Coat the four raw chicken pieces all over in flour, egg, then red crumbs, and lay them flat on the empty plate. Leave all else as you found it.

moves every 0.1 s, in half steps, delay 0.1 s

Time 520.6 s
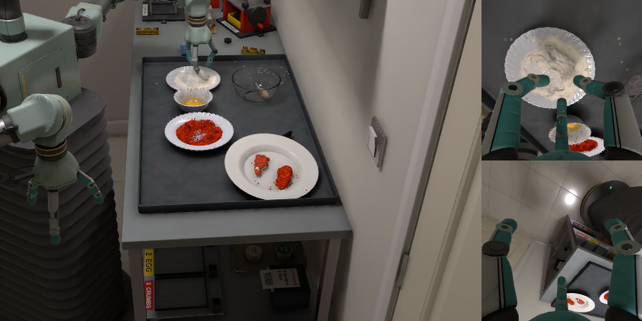C536 R411721505500600500495500600142t500418647i571541647m429541647e346678483 L472759748502600498595498531044t500530646i526485646m474485646e401694759

hold
hold
hold
hold
hold
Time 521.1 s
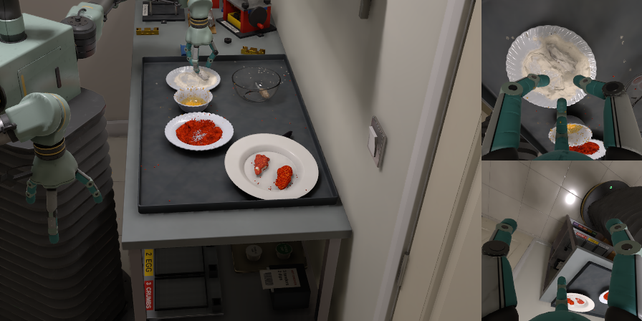C536 R410720505500600500495500600142t500418647i571541647m429541647e346678483 L472759747500600500595500531044t500530646i526485646m474485646e403694758

L498496501
hold
hold
hold
hold
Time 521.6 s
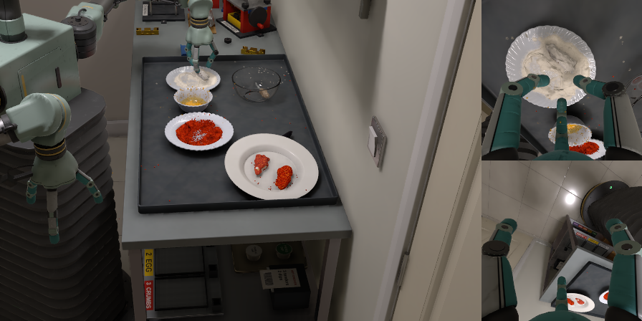C536 R410721505500600500495500600142t500418647i571541647m429541647e346678483 L472759747500600500595500531044t500530646i526485646m474485646e403694758

hold
hold
hold
hold
hold
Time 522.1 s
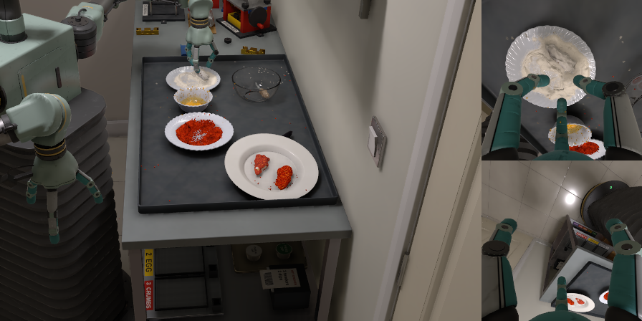C536 R410721505500600500495500600142t500418647i571541647m429541647e346678483 L472759747500600500595500531044t500530646i526485646m474485646e403694758

hold
hold
hold
hold
hold
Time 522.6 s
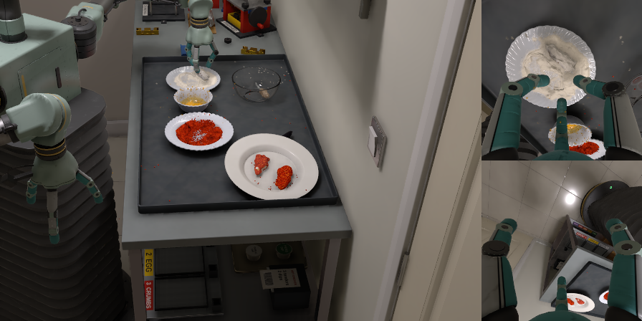C536 R410721505500600500495500600142t500418647i571541647m429541647e346678483 L472759747500600500595500531044t500530646i526485646m474485646e403694758

hold
hold
hold
hold
hold
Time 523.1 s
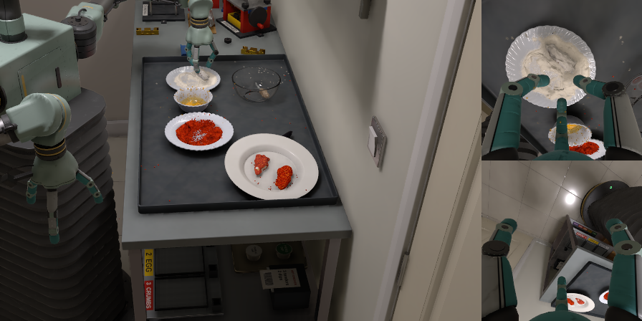C536 R410721505500600500495500600142t500418647i571541647m429541647e346678483 L472759747500600500595500531044t500530646i526485646m474485646e403694758

hold
hold
hold
hold
hold
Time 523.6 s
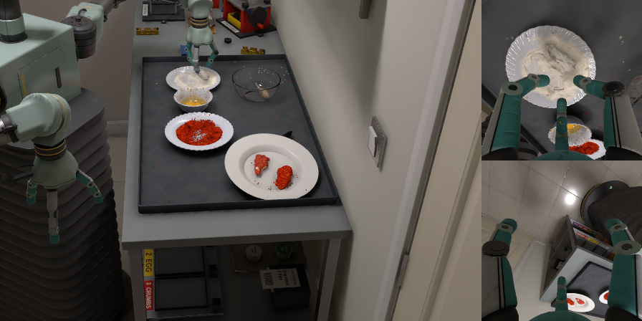C536 R410721505500600500495500600142t500418647i571541647m429541647e346678483 L472759747500600500595500531044t500530646i526485646m474485646e403694758

hold
hold
hold
hold
hold
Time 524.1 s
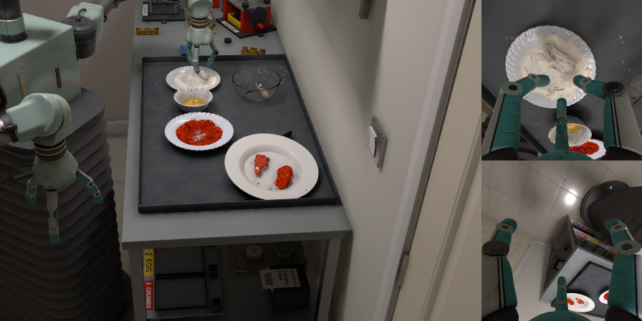C536 R410721505500600500495500600142t500418647i571541647m429541647e346678483 L472759747500600500595500531044t500530646i526485646m474485646e403694758

hold
hold
hold
hold
hold
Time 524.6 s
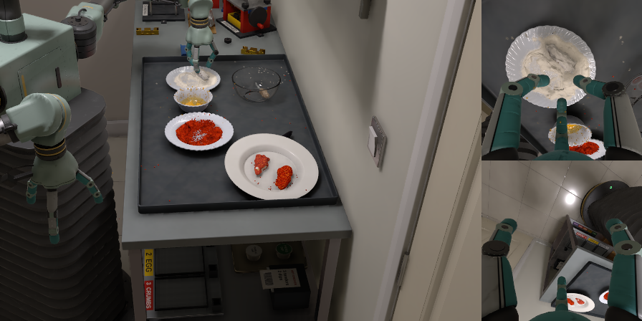C536 R410721505500600500495500600142t500418647i571541647m429541647e346678483 L472759747500600500595500531044t500530646i526485646m474485646e403694758

hold
hold
hold
hold
hold
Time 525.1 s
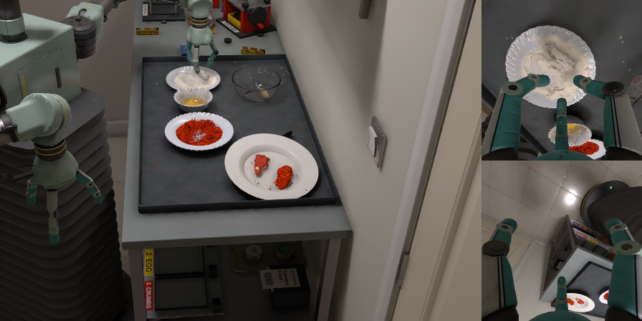C536 R410721505500600500495500600142t500418647i571541647m429541647e346678483 L472759747500600500595500531044t500530646i526485646m474485646e403694758

hold
hold
hold
hold
hold
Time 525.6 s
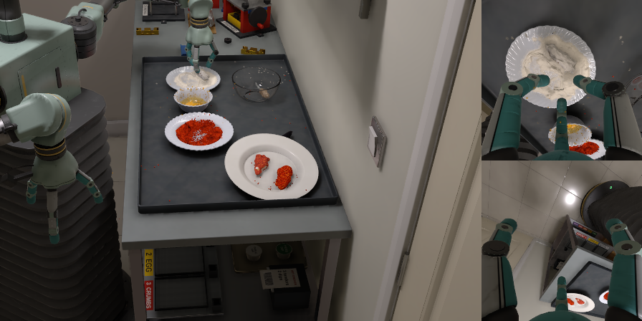C536 R410721505500600500495500600142t500418647i571541647m429541647e346678483 L472759747500600500595500531044t500530646i526485646m474485646e403694758

L497504509502492499500t500502500i502499500m498499500
L495512523503482497500
L493526542504470494500
L492538551504464492500
L492544545502468493500
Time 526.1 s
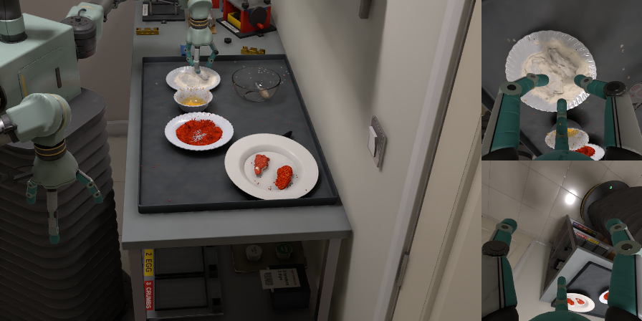C536 R411721505500600500495500600142t500418647i571541647m429541647e346678483 L472761750501600501592498538047t500531646i528484646m472484647e402695758

L495544529
L498536513501490497500
L499528504t500496500i497502500m504502500
L500516500i496502500
L498508501t500496500i496502500m504502500
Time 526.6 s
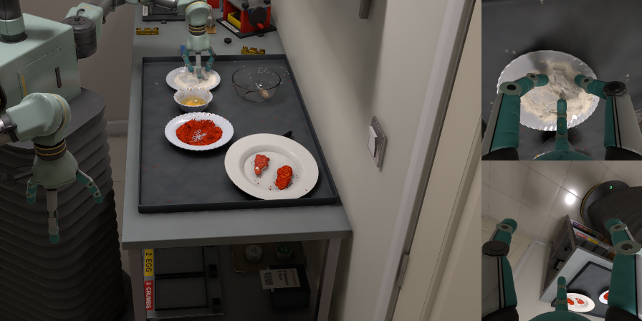C536 R410721505500600500495500600142t500418647i571541647m429541647e346678483 L472770756504600502586496551046t500531646i528484646m473484647e400697759

L498502501t500496500i496502500m504502500
L499500503t500496500i496502500m504502500
L501500502t500496500i496502500m504502500
Lt500496500i496502500m504503500
Lt500496500i496503500m504503500
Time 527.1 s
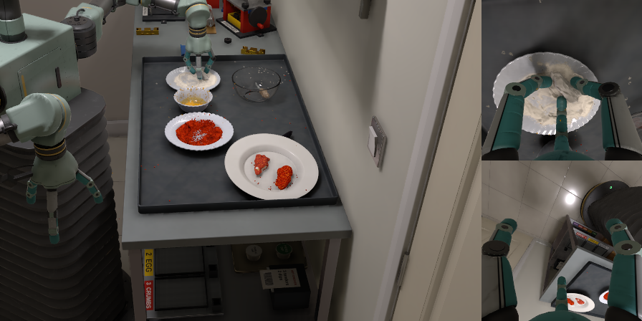C536 R410721505500600500495500600142t500418647i571541647m429541647e346678483 L472771757504600503586495551033t500524646i521487646m479488647e401698759

Lt500496500i496503500m504503500
Lt500496500i496503500m505503500
Lt500495500i495503499m505503499
Lt500495500i495503499m506504499
Lt500494499i494504499m506504499
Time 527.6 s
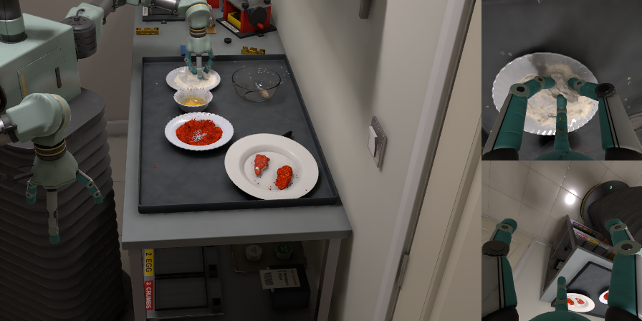C536 R410721505500600500495500600142t500418647i571541647m429541647e346678483 L472771757504600503586495551025t500520647i518489647m482489648e401698759

Lt500499499m506504499
Li494504499m502502499
Lt500496498i496503497m505503497
Lt500492498i494504497m507505496
hold
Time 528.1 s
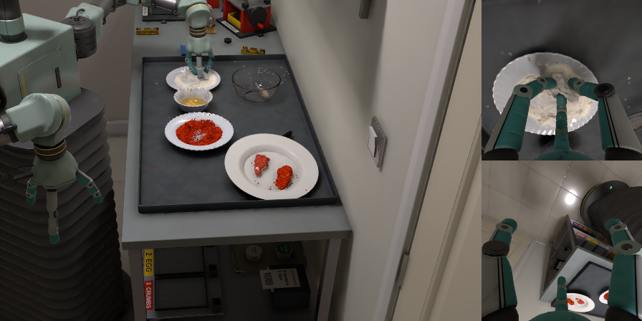C536 R410721505500600500495500600142t500418647i571541647m429541647e346678483 L472771757504600503586495551021t500520647i516491648m484491648e401698759

hold
hold
Lt500495498
L497496499
L497488499e499502503
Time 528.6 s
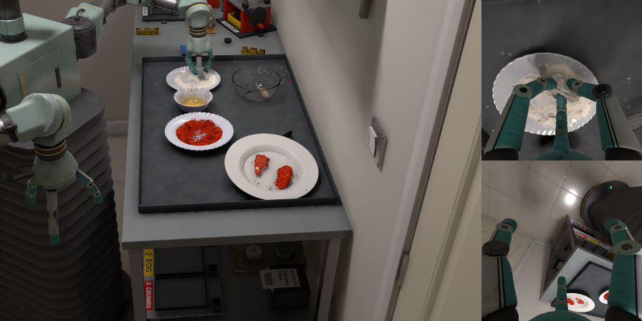C536 R410721505500600500495500600142t500418647i571541647m429541647e346678483 L472771757504600503586495551018t500518647i515491647m486492647e401698759

L497480497504494499500e496502501
L495476491509482495500
L494480481520462491500
L491486467532438487500
L490492457541418484500e527498497
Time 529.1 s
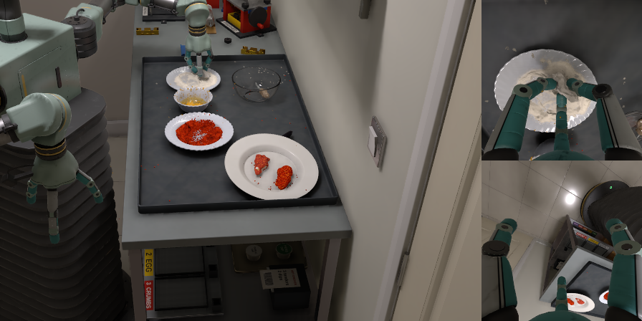C536 R411721506500600500495500600142t500418647i571541647m429541647e346678483 L472769756505600507581491558018t500518647i515491647m486492647e400698759

L490496451549406482500e554500492
L491498448552398480500e584500487
L493498448554396478500e610500476
L494496449552400478500
L492498458544416481500
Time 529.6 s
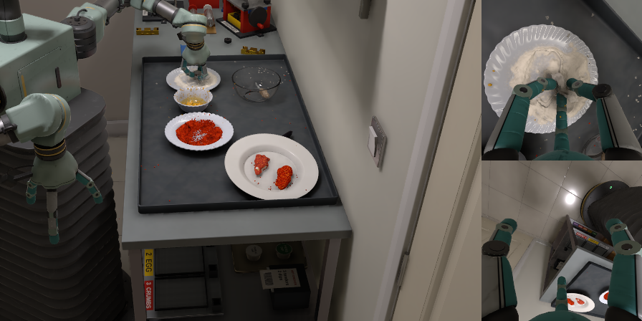C536 R410721505500600500495500600142t500418647i571541647m429541647e346678483 L470768748501591541531461586018t500518647i515491647m486492647e410697757

L493498466535432484500
L494498475528446489500
L496502480520456491500
L496510487515468495500
L498514488509480497500
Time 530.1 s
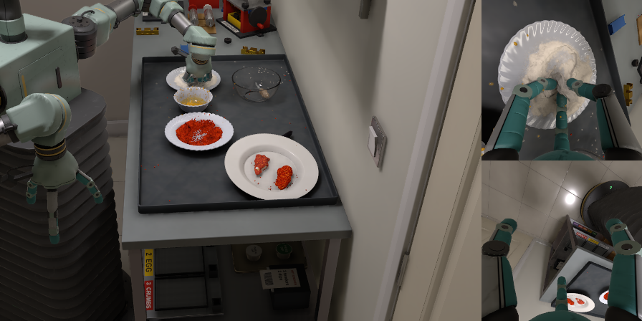C536 R410721505500600500495500600142t500418647i571541647m429541647e346678483 L469768742485579560485439578018t500517647i515491647m486492647e428698751

L500512487
L502506482
L504502480
L504496480
L501488485
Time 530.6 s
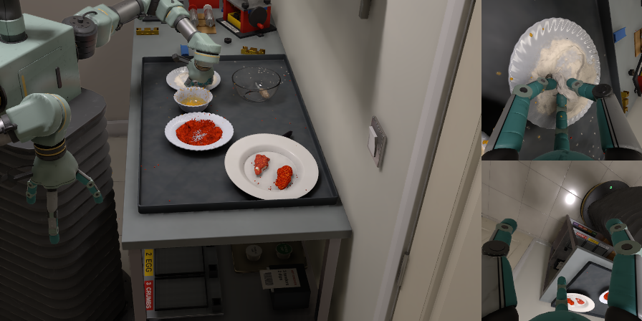C536 R410721505500600500495500600142t500418647i571541647m429541647e346678483 L469770739481577561478436573018t500517647i515491647m486492647e433700748

L499478492
L499466496
L497448497500502500500
L498428494498504501500
L498426475490518501500e489450504
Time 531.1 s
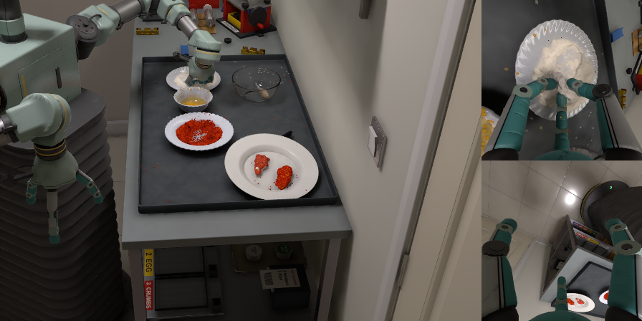C536 R410721505500600500495500600142t500418647i571541647m429541647e346678483 L470766737481577561478436574018t500517647i515491647m486492647e434697748

L497440446475538502500e486444503
L495460415461562505500e480446504
L494478388449580505500e473460509
L494488375441590507500
L495494371437594508500
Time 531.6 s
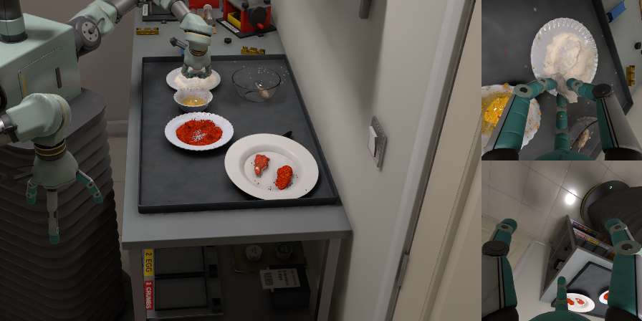C536 R410721505500600500495500600142t500418647i571541647m429541647e346678483 L470756725495586550502450586017t500517647i515491647m486492647e430687749

L495502390446582508500
L495514417459560503500
L498532450473536503500
L498552475485518501500
L499560490
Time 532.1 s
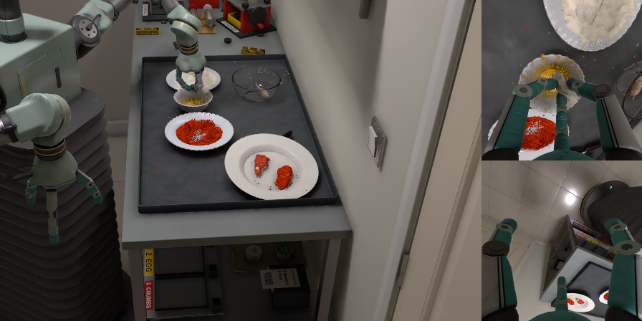C536 R410721505500600500495500600142t500418647i571541647m429541647e346678483 L470758704509598518549480585017t500517647i515491647m487492647e426685751

L497556497
L497542499
L496532499
L498524501
L498516501m505503498
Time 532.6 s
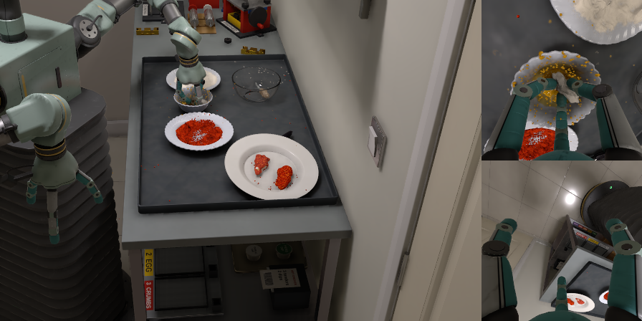C536 R410721505500600500495500600142t500418647i571541647m429541647e346678483 L470768703509599515552483584017t500517647i515491647m487492646e428688750

L498510501
hold
hold
hold
hold
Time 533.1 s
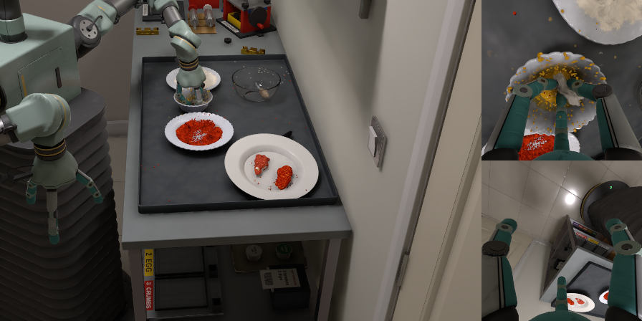C536 R410721505500600500495500600142t500418647i571541647m429541647e346678483 L470771703509599515552483584017t500517647i515491647m487492646e429689750

hold
L498498501
L498492501
L498484501
L498466501
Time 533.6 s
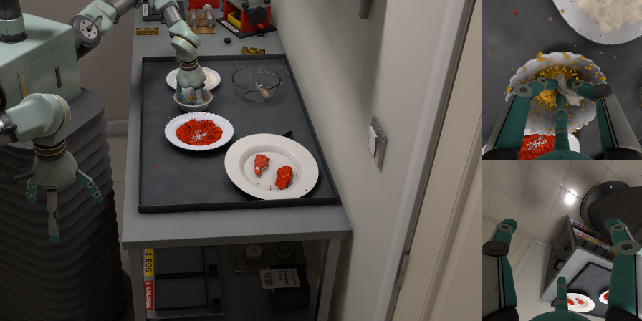C536 R410721505500600500495500600142t500418647i571541647m429541647e346678483 L470771703509599515552483584017t500517647i515491647m487492646e429689750

L497448499500502500500
L497428491500506500500
L494418477499512503500
L492434444496530506500
L489456411495550510500
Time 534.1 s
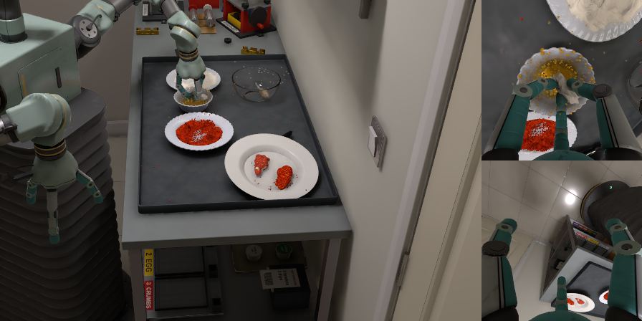C536 R410721505500600500495500600142t500418647i571541647m429541647e346678483 L470761702509599514554483582017t500517647i515491647m487492646e427686750

L486480378491568511500
L485492362492576513500
L485498353490580514500e620628411
L485502353490580514500
L486514370492572513500
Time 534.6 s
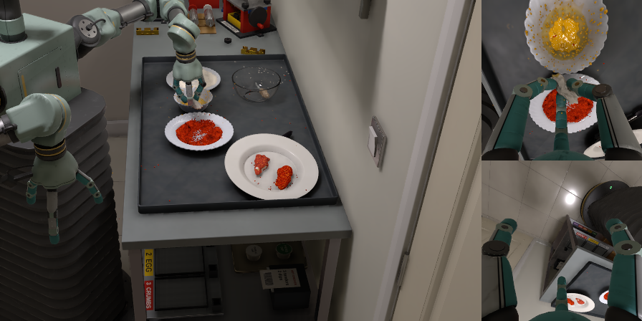C536 R411721505500600500495500600142t500418647i571541647m429541647e346678483 L468756679506600506585492553017t500517647i515491647m487492646e443703742

L487532393493560511500
L489554430496540506500
L491568461497522503500
L493562485
L492544496
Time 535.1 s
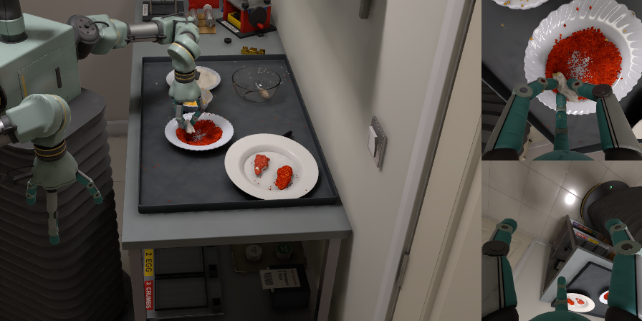C536 R410721505500600500495500600142t500418647i571541647m429541647e345678483 L466763658500600501599500517017t500517647i515491647m487492646e457718727

L491518499
L489500499
L496496501
L509500503
L525506506
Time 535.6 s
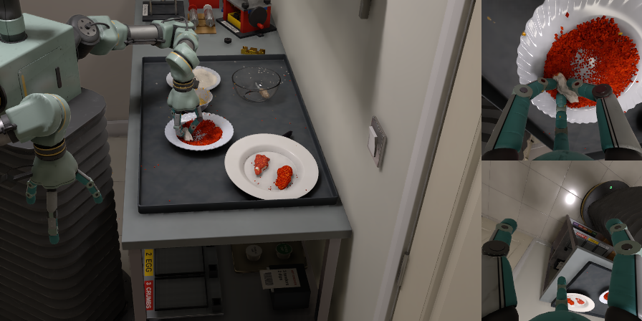C536 R410721505500600500495500600142t500418647i571541647m429541647e345678483 L464768658500600500599500516017t500517647i515491647m487492646e456720726

L534512508
L534512508
L527510506
L516504503t500499499i499501499m500501499
L507500502t500506499i506497499m493497500
